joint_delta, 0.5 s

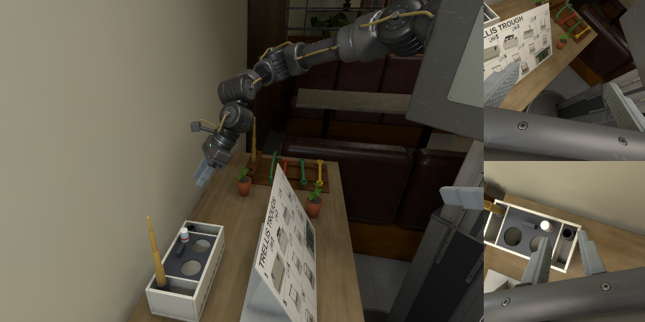R joints 26 70 -40 108 -51 -41 -64, 507 -508 263, 54 -15 -83, -26 -97 0, 34. L joints 70 38 -54 126 -65 27 -91, 358 52 517, -36 -76 -54, -93 26 25, 110. Torso joints 919. Camera 768 121 695, -48 -73 -49, -84 54 0

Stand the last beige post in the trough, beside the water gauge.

R387619492576456406902500
